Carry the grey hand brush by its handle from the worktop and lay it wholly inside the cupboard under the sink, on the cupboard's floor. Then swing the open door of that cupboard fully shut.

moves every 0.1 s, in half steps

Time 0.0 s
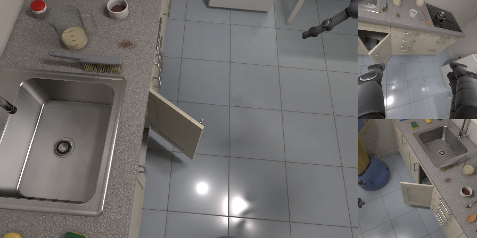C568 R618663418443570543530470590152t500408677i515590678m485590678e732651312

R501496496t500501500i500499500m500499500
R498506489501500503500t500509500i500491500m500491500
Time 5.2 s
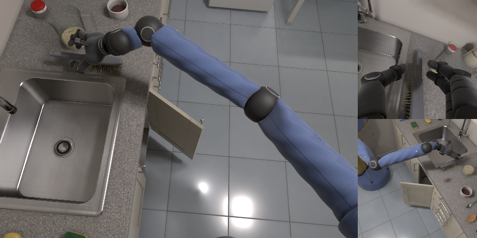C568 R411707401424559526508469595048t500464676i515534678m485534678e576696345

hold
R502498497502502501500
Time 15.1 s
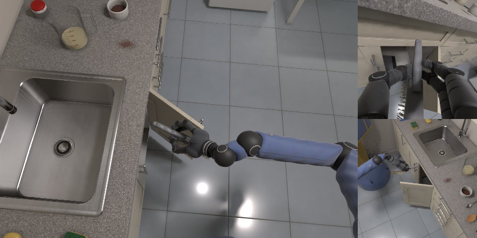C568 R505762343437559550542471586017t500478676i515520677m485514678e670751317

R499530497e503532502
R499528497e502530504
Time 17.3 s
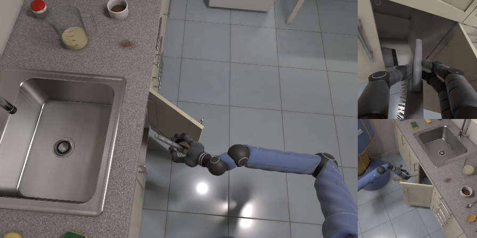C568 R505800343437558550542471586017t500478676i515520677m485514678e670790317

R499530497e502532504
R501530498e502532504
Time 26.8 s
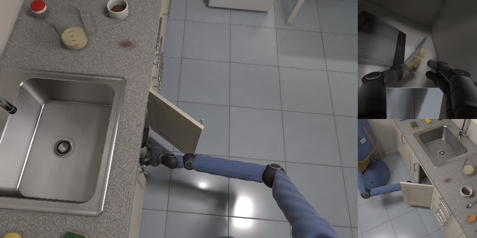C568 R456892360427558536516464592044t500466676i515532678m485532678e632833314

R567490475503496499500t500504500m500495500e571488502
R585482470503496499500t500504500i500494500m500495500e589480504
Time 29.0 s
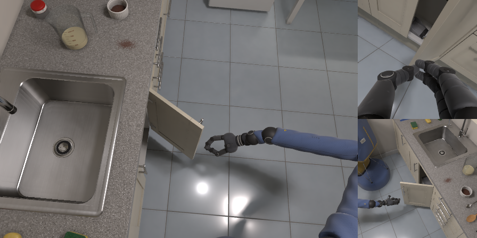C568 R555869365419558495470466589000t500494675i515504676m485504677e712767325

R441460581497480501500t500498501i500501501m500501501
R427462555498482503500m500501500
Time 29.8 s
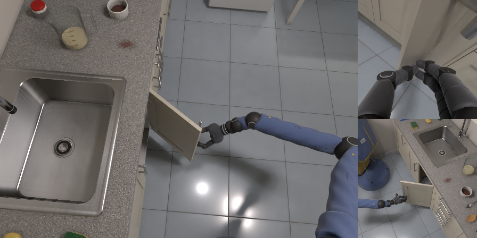C568 R533862367419557483459467585000t500492676i515505678m485505677e696778332

R455498445500498500500
R445496439
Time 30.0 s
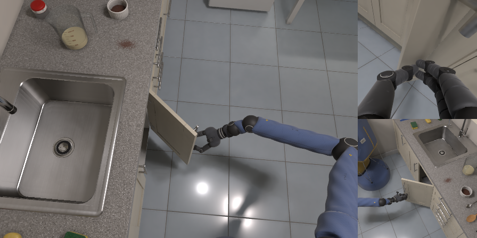C568 R529862361420557483458467585000t500492676i515505678m485505678e694781332

R438498439500498500500
R435498442
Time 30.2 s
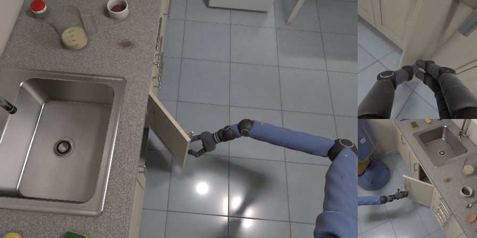C568 R522862355420557482458467585000t500492676i515505678m485505678e691785332

R432498447500498500500e454536508
R429496452
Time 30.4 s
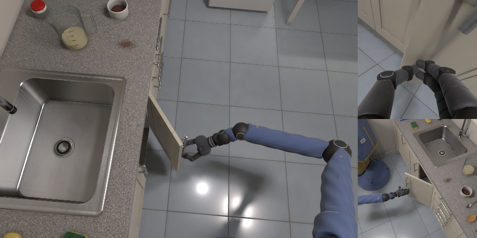C568 R515862349420557481457467584000t500492676i515505678m485505678e686789332

R425494457501498498500
R424498459
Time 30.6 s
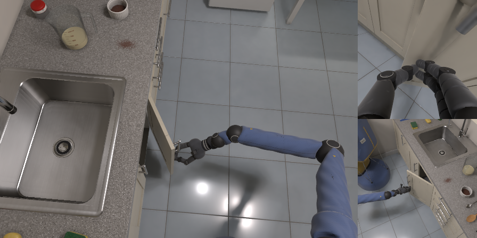C568 R507862344420557481457468584000t500492676i515505678m485505678e680793333

R420496465
R417498469498500499500
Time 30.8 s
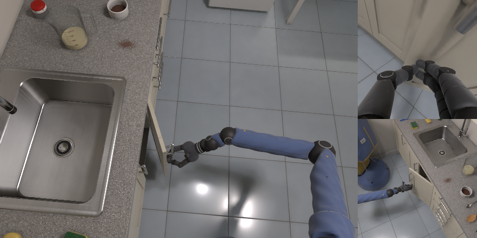C568 R498862341420557481456467584000t500492676i515505678m485505678e673798333

R417496476e423532511
R417496480499500497500
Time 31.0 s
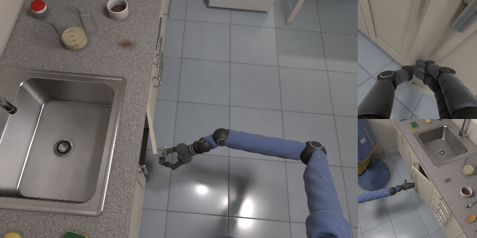C568 R490862338421557480456468584000t500492676i515505678m485505678e665801334

R427496487
R439496490
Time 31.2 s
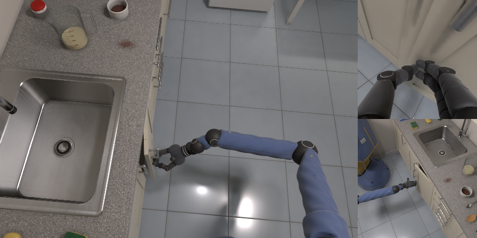C568 R481862337421558480455469584000t500492676i515505678m485505678e657804335

R456496494
R469498496
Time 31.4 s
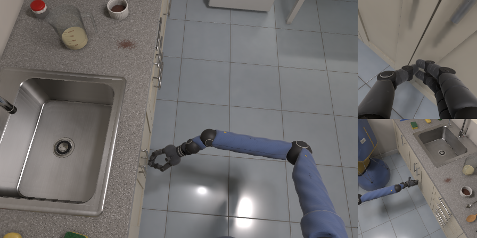C568 R476862336421558480455469584000t500492676i515505678m485505678e652806336

R475498498501500498500
R478498497
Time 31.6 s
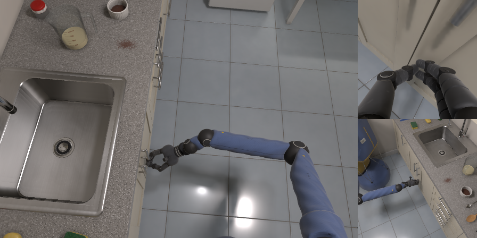C568 R473862336422559480455469584000t500492676i515505678m485505678e649806336

R487498498
R496496499500500500500
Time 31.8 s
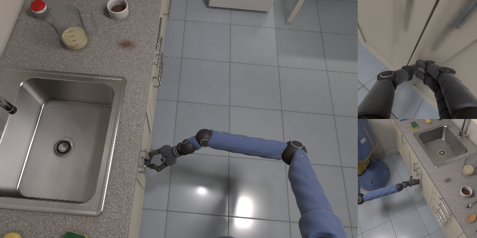C568 R472862336422559480455469584000t500492676i515505678m485505678e647807336

hold
hold
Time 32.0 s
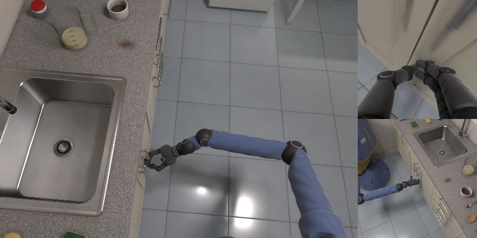C568 R472862336422559480455469584000t500492676i515505678m485505678e647807336

hold
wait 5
R516492498t500499500i500501500m500501500
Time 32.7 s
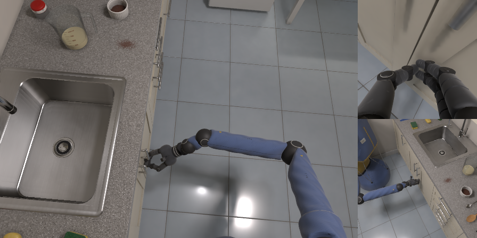C568 R472862336422559480455469584000t500492676i515505678m485505678e647807336

R534486496t500491501i500509501m500509501
R552480494t500481501i500516500m500516500
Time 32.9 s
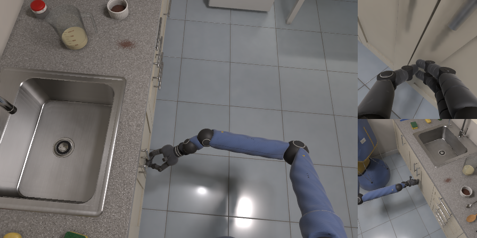C568 R475861336422559480455469584000t500490676i515507678m485507678e651806336

R565476493t500475500i500521500m500521500
R571472495t500480500i500520500m500520500e569466501
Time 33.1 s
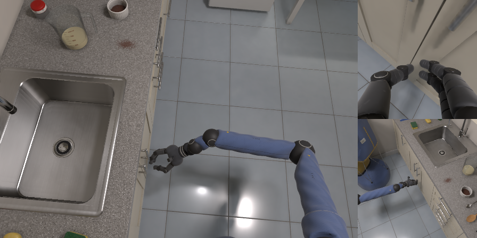C568 R482859335422559480455469584020t500476677i515518678m485518678e658803336

R567474494i500517500m500516500e567464501
R552480494i500510500
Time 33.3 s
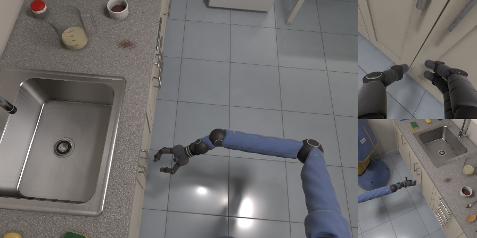C568 R489856334422559480455469584041t500466677i515529678m485529678e665799336

R535486495m500505500
R517492497
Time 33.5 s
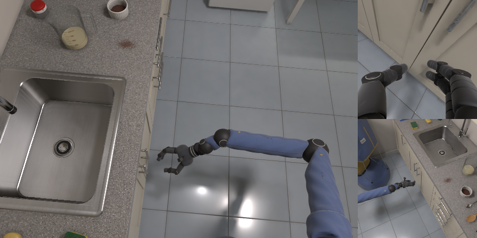C568 R493855334422559480455469584047t500464677i515534678m485533678e669797336

R506496499
hold
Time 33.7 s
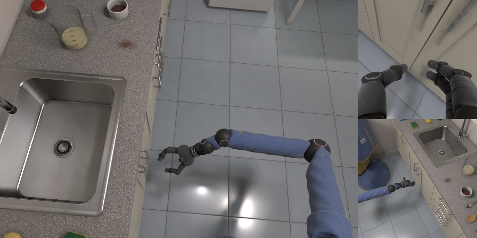C568 R494854334422559480455469584047t500464677i515534678m485534678e670797336

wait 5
R501498498
hold
hold
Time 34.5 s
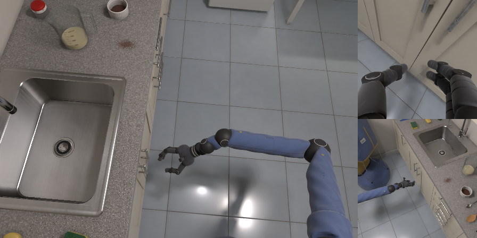C568 R494855334422559480455469584047t500464677i515534678m485534678e670797336

hold
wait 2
R498496499
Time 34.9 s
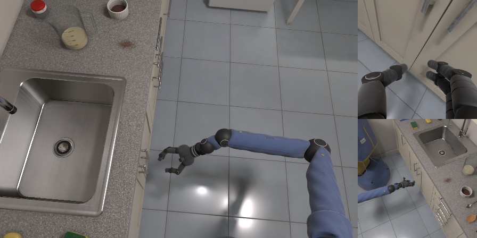C568 R494855334422559480455469584047t500464677i515534678m485534678e670797336

done
